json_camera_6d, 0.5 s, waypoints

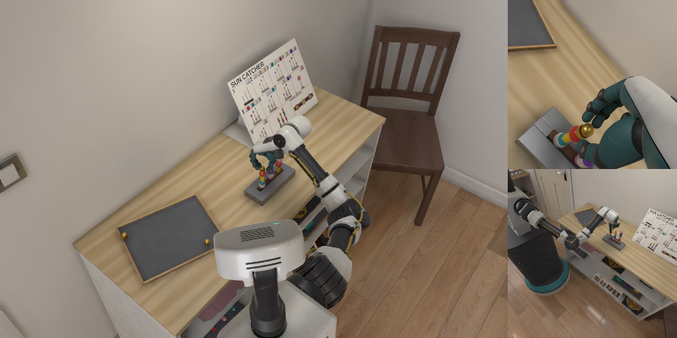R 32 -7 1577, 0 69 72, -91 -29 28, 21, tips 15 29 124, 24 65 125, 6 65 125, -10 40 66, -21 39 59. Base. Camera 2063, 0 -70 -72
{"arm": {"position": [0.032, -0.007, 1.577], "rotation": [-0.404, 0.660, -0.634, -0.915, -0.289, 0.282], "gripper": 0.021, "thumb": [0.015, 0.029, 0.124], "index": [0.024, 0.065, 0.125], "middle": [0.006, 0.065, 0.125], "ring": [-0.010, 0.040, 0.066], "little": [-0.021, 0.039, 0.059]}, "base": [0.000, 0.000, 0.000]}

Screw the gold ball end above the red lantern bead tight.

{"arm": {"position": [0.032, -0.008, 1.577], "rotation": [-0.122, 0.714, -0.690, -0.992, -0.087, 0.086], "gripper": 0.023, "thumb": [0.015, 0.029, 0.125], "index": [0.023, 0.066, 0.125], "middle": [0.006, 0.066, 0.125], "ring": [-0.010, 0.040, 0.066], "little": [-0.021, 0.039, 0.059]}, "base": [0.000, 0.000, 0.000]}
